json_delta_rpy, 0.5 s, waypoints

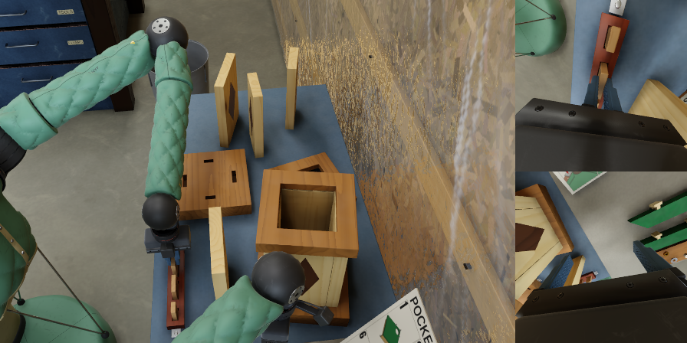R 871 -173 261, 0 0 -100, 0 -100 0, 110. L 571 93 61, 0 0 -100, 98 22 0, 11. Camera 901 -590 1175, -10 67 -73, 99 12 -2

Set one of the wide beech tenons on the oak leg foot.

{"right": {"position": {"x": -0.7, "y": -0.4, "z": 0.7}, "rotation": {"roll": 0.0, "pitch": -0.1, "yaw": 0.0}}, "left": {"position": {"x": -6.8, "y": 52.3, "z": 73.0}, "grip": 0.00}}
